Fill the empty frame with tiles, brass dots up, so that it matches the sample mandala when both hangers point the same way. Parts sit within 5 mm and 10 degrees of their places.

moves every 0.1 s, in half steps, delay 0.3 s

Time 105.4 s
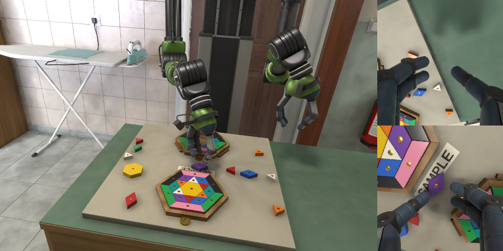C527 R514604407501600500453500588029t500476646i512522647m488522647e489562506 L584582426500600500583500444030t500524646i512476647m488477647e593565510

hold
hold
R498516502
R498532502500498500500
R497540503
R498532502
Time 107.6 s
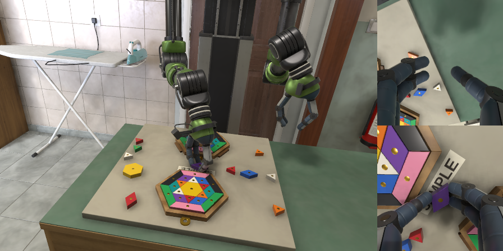C527 R514610406500600500454500589022t500480645i512519647m488519647e489562507 L584582426500600500583500444030t500524646i512476647m488477647e593565510

R500472547505488505500
R503478587508478509500
R504482620511468512500
R505486644513462514500
R504492653515460513500
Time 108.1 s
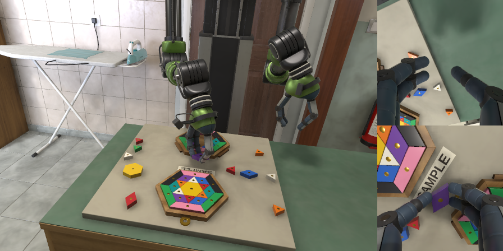C527 R514603412498600502449498586021t500480645i512519646m488519646e488563510 L584582426500600500583500444030t500524646i512476647m488477647e593565510

R504500653517460513500
R504506640517464511500
R502508612516470509500
R501506580511480506500
R502504545507488505500
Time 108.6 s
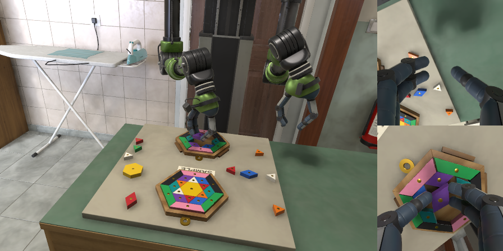C527 R515602442487599509429485569021t500480645i512519646m488519646e484565529 L584582427500600500583500444030t500524646i512476647m488477647e593565510

R501502522
hold
R501500504502500500500
hold
hold
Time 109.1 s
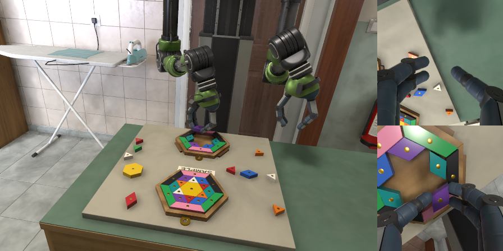C527 R515603452483598512424479561021t500480645i512519646m488519646e482564535 L584582426500600500583500444030t500524646i512476647m488477647e593565510

R500508500500502498500
R500518500
R500522500
R500520502500502500500
R500512502
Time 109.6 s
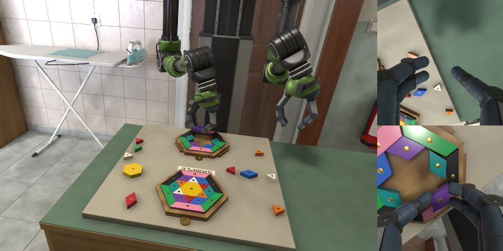C527 R515604452484598513424479562021t500480645i512519646m488519646e482564535 L584582426500600500583500444030t500524646i512476647m488477647e593565510

hold
hold
hold
R500500502t500504499i500496499m500496499
R500502502t500501500i500499500m500499500
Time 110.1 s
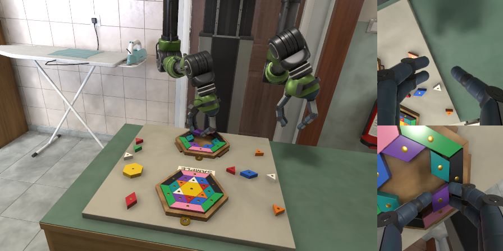C527 R515607452484598513424479562021t500480645i512519646m488519646e482564535 L584582426500600500583500444030t500524646i512476647m488477647e593565510

Rt500499500i500501500m500501500
R498502502t500498500i500502500m500502500
R499500504t500497500i500503500m500503500
R497500507t500497500i500503500m500503500
R496498511i500503500m500503500
R495498513t500498500
R495498515
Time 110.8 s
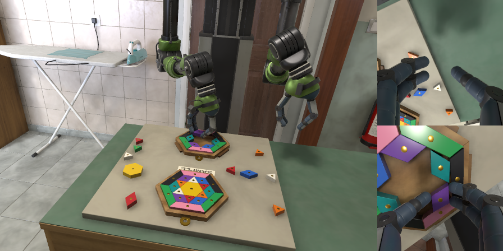C527 R515607452484598513424479562027t500477645i512521647m488521647e481564536 L584582426500600500583500444030t500524646i512476647m488477647e593565510

R495498513i500501500m500501500
R496498511
hold
R499494504
R500490502
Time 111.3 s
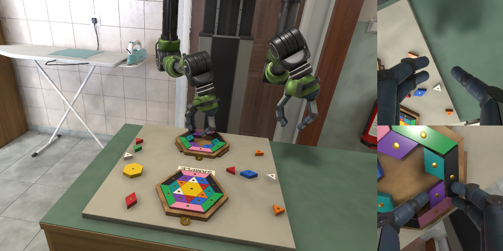C527 R514607454484598513424479562032t500475645i512524647m488524647e481564538 L584582426500600500583500444030t500524646i512476647m488477647e593565510

R500482500
R496476501
R479470498498508498500
R452468494496516499500 L498500500500502500500
R410458489491530496500 L483506489500514500500
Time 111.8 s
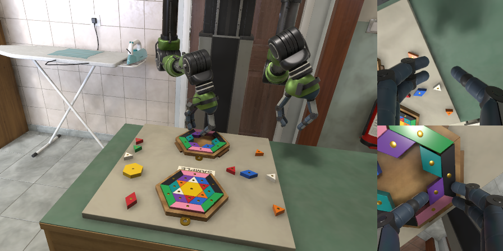C527 R514605455484598513424479562032t500475645i512524647m488524647e481564538 L584582426500600500583500444030t500524646i512476647m488477647e593565510

R371446483487542497500 L464516475500532500500
R346436480485552495500 L432530449500560500500
R334436479485556495500 L407544430498584500500
R329442478484558493500 L390560417498598500500
R327448476486558493500 L387570414498602502500
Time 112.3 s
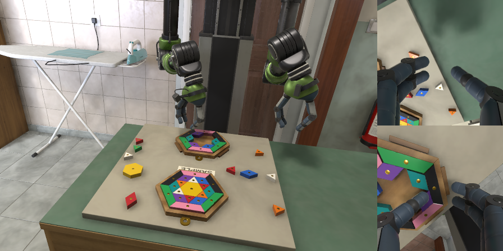C527 R499597452489599511436485575032t500475645i512524647m488524647e483564542 L581584424500600501577500436030t500524646i512476647m488477647e593565508

R331454477486556493500 L390576417498598502500
R342458481489552494500 L400574424497592503500
R374468486491542496500 L422560441497572503500
R410476491495530497500 L446542460497550503500
R450486495498518498500 L469522478497528503500
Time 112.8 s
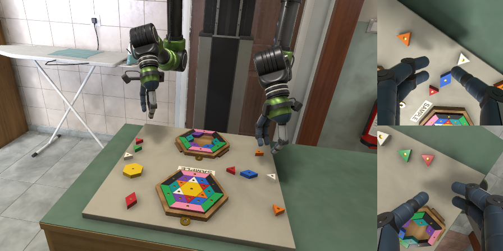C527 R468587448498600504467496594032t500475645i512524647m488524647e488564538 L562595409501600501527501404030t500524646i512476647m488477647e589564501

hold
hold
hold
L502500502
L502500502500500500500
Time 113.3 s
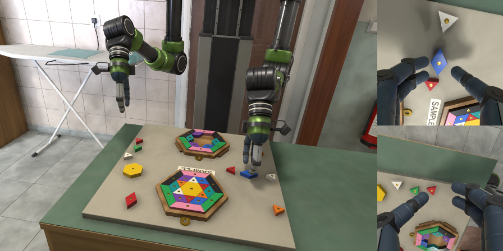C527 R450582445501600500487500599032t500475645i512524647m488524647e486565530 L550604400500600500491500400030t500524646i512476647m488477647e587563496

R500500502 L502508502
L502524502
L502534502
L503534503
L500524502500500500500
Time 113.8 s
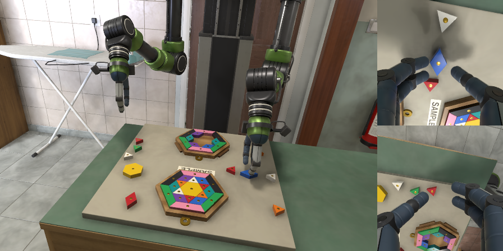C527 R450582445501600500487500599032t500475645i512524647m488524647e486565530 L551605400500600500491500400030t500524646i512476647m488477647e587563496

L500514502
hold
hold
hold
Lt500496500i500505500m500504500
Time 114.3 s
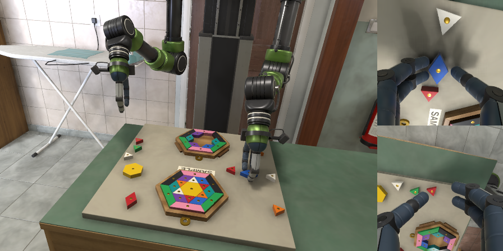C527 R450582445501600500487500599032t500475645i512524647m488524647e486565530 L551610400500600500491500400030t500524646i512476647m488477647e587563497

Lt500495500i500506500m500505500
Lt500495500i500506500m500505500
Lt500495500i500506500m500505500
Lt500499500i500503500m500502500
Lt500497499i500503499m500503499
Lt500493497i500505497m500505498
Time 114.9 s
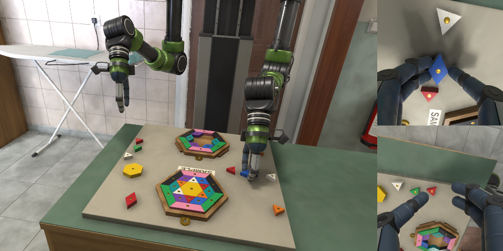C527 R450582445501600500487500599032t500475645i512524647m488524647e486565530 L551610400500600500491500400021t500520646i512482647m488481647e587563497

hold
L500496502t500492497i500506498m500505498
L500490502t500493498m500506498
L500480502
L500468502
L499458504
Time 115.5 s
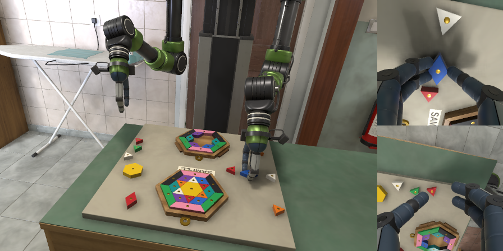C527 R450582445501600500487500599032t500475645i512524647m488524647e486565530 L551610400500600500491500400019t500518645i512482646m488482647e587563497

L492462520500506500500
L479472543500514500500
L460480580502526498500
L443482613502538498500
L431484636502546500500
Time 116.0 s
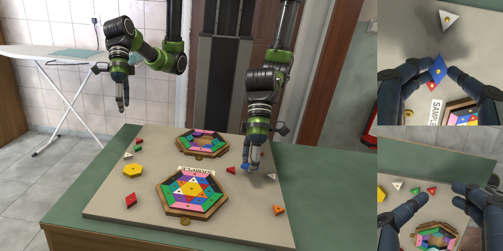C527 R450583445501600500487500599032t500475645i512524647m488524647e486565530 L549604403500600500488500401019t500519645i512482647m488482647e587563498

L427488645502548502500
L426494647503548503500
L425502645505548503500
L431506634512546499500
L440508617518540496500
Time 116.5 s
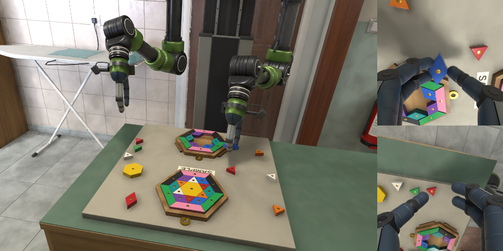C527 R450582446501600500487500599032t500475645i512524647m488524647e486565530 L536601428501600500460500408019t500519645i512482647m488482647e593565511

L456506581522528489500
L474504549523518485500
L486500521517508486500
L495498507
hold
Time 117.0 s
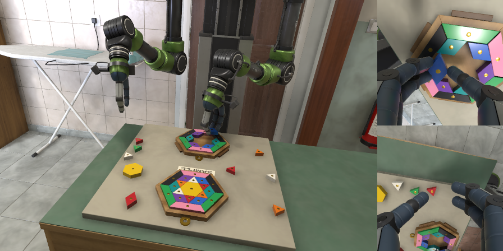C527 R450582445501600500487500599032t500475645i512524647m488524647e486565530 L525602450507599510439512422019t500519645i512482647m488482647e596565513

L502498502502500500500
hold
L500500502
L500508500502500498500
L500520500505498495500
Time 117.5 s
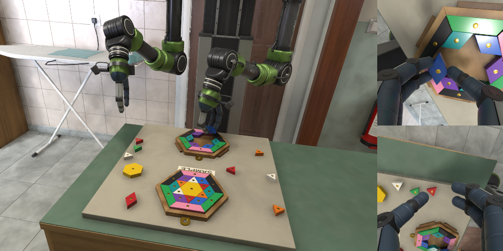C527 R450582445501600500487500599032t500475645i512524647m488524647e486565530 L524602451510598514438518423019t500519645i512482647m488482647e593565511

L500526500507498492500
L500524500
L500516500
hold
hold
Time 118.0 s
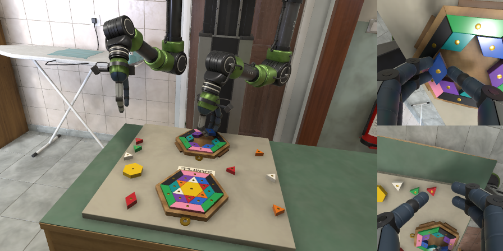C527 R450583445501600500487500599032t500475645i512524647m488524647e486565530 L524606450513598518439522424019t500519645i512482647m488482647e591565510

hold
hold
L500502502t500497499i500503499m500503499
Lt500501500i500501500m500501500
L500504502t500502500i500498500m500498500
L502502502t500502500i500497500m500497500
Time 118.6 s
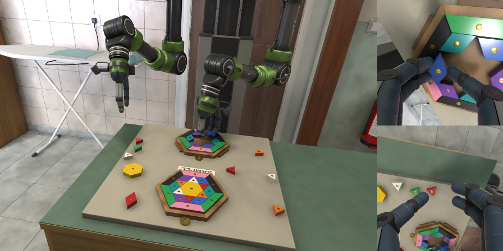C527 R450582445501600500487500599032t500475645i512524647m488524647e486565530 L524607450514597518439522424020t500519645i512482647m488482647e591565510

L503500503
L505498505
L506498509
L508498510i500499500
Lt500501500
